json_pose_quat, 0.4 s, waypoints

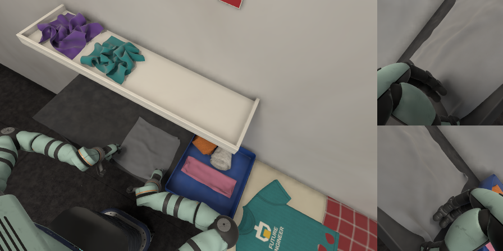R 425 -96 828, 0 1 -100, 99 11 0, 32, tips 12 17 104, 18 62 105, 4 62 105. L 427 133 829, 0 0 -100, -99 12 0, 32, tips 13 -17 105, 18 -62 105, 3 -62 105. Base. Camera 268 -220 1776, 45 11 -89, 46 -88 12
{"right": {"position": [0.425, -0.096, 0.828], "rotation": [0.004, -0.666, -0.746, -0.001], "gripper": 0.032, "thumb": [0.012, 0.017, 0.104], "index": [0.018, 0.062, 0.105], "middle": [0.004, 0.062, 0.105]}, "left": {"position": [0.427, 0.133, 0.829], "rotation": [0.001, -0.665, 0.747, 0.000], "gripper": 0.032, "thumb": [0.013, -0.017, 0.105], "index": [0.018, -0.062, 0.105], "middle": [0.003, -0.062, 0.105]}, "base": [0.000, 0.000, 0.000]}

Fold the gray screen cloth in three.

{"right": {"position": [0.427, -0.096, 0.840], "rotation": [0.005, -0.677, -0.736, -0.001], "thumb": [0.012, 0.017, 0.105]}, "left": {"position": [0.429, 0.133, 0.841], "rotation": [0.000, -0.676, 0.737, 0.001], "thumb": [0.013, -0.016, 0.105]}}
